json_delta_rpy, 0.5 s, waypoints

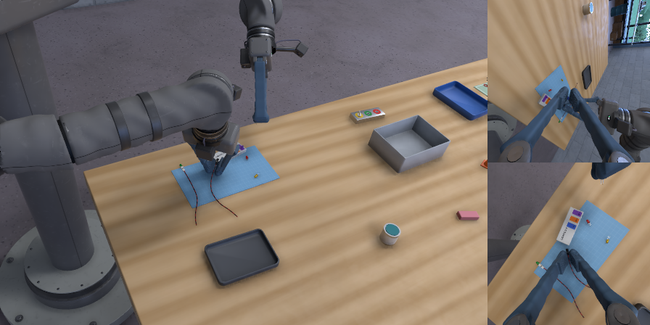R 525 81 26, -11 31 -94, 96 28 -2, 4. L 558 205 101, 47 -65 -60, 18 -59 78, 3. Camera 877 -471 683, -33 64 -70, 84 53 9

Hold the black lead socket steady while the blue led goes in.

{"right": {"position": {"x": 0.7, "y": -8.5, "z": 3.1}, "rotation": {"roll": 12.2, "pitch": 4.5, "yaw": 1.5}, "grip": 0.02}, "left": {"position": {"x": -13.5, "y": -68.8, "z": -35.5}, "rotation": {"roll": 0.0, "pitch": -0.1, "yaw": -0.5}, "grip": 0.00}}
